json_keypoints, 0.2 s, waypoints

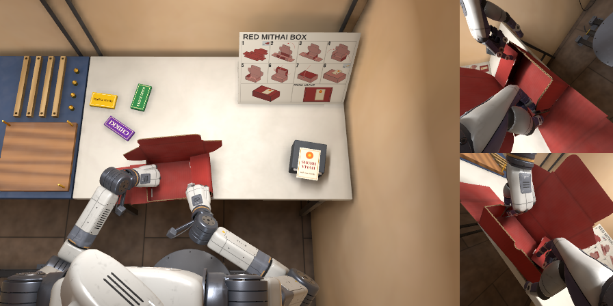R 371 -82 869, 18 -7 -98, 93 33 14, 37, tips 15 14 125, 15 88 125, 6 43 74, -10 41 66, -21 39 59. L 454 104 840, 39 22 -89, -2 97 24, 0, tips 16 -40 124, 17 -52 125, 7 -45 63, -10 -43 56, -22 -42 51. Base. Camera 131 -194 2188, 29 0 -96, 0 -100 0
{"right": {"points": [350.2, -73.2, 987.1, 344.8, -91.1, 865.2, 398.0, -72.4, 873.4], "thumb": [15.0, 13.9, 124.6], "index": [15.0, 88.1, 124.8], "middle": [6.5, 43.4, 73.8], "ring": [-10.0, 40.7, 65.6], "little": [-21.4, 39.4, 59.3]}, "left": {"points": [407.7, 76.6, 947.0, 454.2, 113.3, 842.2, 454.5, 93.9, 837.4], "thumb": [15.6, -40.2, 123.7], "index": [16.6, -51.7, 124.8], "middle": [6.5, -44.9, 62.9], "ring": [-10.0, -43.3, 55.7], "little": [-22.0, -42.2, 50.6]}, "base": [0.0, 0.0, 0.000]}

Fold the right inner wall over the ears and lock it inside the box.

{"right": {"points": [353.3, -76.2, 987.5, 342.1, -98.1, 865.9, 399.8, -73.2, 872.5], "thumb": [15.0, 8.2, 124.7], "index": [15.6, 90.9, 124.5], "middle": [6.5, 43.5, 73.9], "ring": [-10.0, 40.2, 65.9], "little": [-20.7, 39.5, 59.6]}, "left": {"points": [407.6, 76.8, 939.4, 452.3, 114.1, 834.0, 452.4, 94.7, 829.1], "thumb": [17.9, -78.4, 100.6], "index": [25.4, -14.7, 98.9], "middle": [6.5, -44.9, 62.7], "ring": [-10.1, -43.6, 55.6], "little": [-21.6, -42.2, 50.5]}}
